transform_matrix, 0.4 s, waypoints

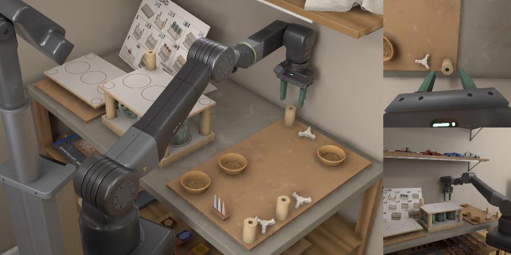R 794 -208 106, 0 0 -100, 24 97 0, 58. Base. Camera -771 -671 1142, 72 38 -58, 47 -88 1
matrix: -0.970 0.245 -0.005 0.794 0.245 0.970 0.004 -0.208 0.005 0.002 -1.000 0.106; gripper: 0.058
base: 0.000 0.000 0.000

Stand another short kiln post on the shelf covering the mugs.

matrix: -0.970 0.245 0.006 0.795 0.245 0.970 0.001 -0.207 -0.006 0.002 -1.000 0.044
